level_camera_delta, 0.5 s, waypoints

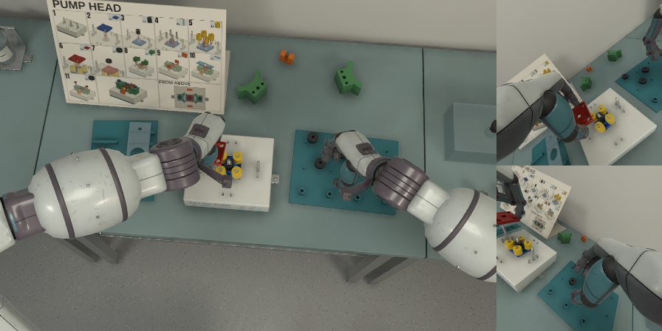R 210 1281 423, -22 98 -4, -17 0 99, 41, tips 21 24 153, 34 86 155, 9 86 154. L -71 1254 454, 4 100 0, -25 1 -97, 31, tips 21 -23 153, 22 -92 154, 9 -56 79. Base. Camera 1437, 1 95 32, 100 -1 0

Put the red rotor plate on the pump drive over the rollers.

R499500500500500500495t500506500i500501500m500501500 L534527499501481504485t503468492i504529493m500501501 B500500500
